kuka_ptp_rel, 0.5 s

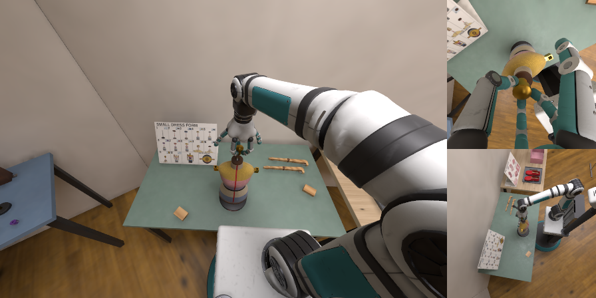R joints -22 -9 116 0 73 -164, 414 147 448, 1 0 -100, -99 -11 -1, 28, tips 0 -22 146, 89 -29 145, 14 18 146, -13 17 146, -90 -30 145. Torso joints 674. Base. Camera 18 191 897, 66 3 -75, 5 -100 0

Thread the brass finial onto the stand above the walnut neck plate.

PTP_REL {A1 -0.62, A2 -1.65, A3 1.47, A4 0.32, A5 0.11, A6 -0.64}
GRIP(13.4)
